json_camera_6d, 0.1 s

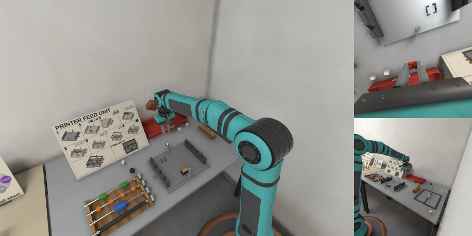R -68 74 1036, 1 79 61, -86 32 -39, 21. Camera 793, -1 -79 -61
{"arm": {"position": [-0.068, 0.074, 1.036], "rotation": [0.508, 0.525, -0.683, -0.861, 0.320, -0.395], "gripper": 0.021}}

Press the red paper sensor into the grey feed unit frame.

{"arm": {"position": [-0.060, 0.077, 0.970], "rotation": [0.522, 0.512, -0.682, -0.853, 0.329, -0.406], "gripper": 0.000}}
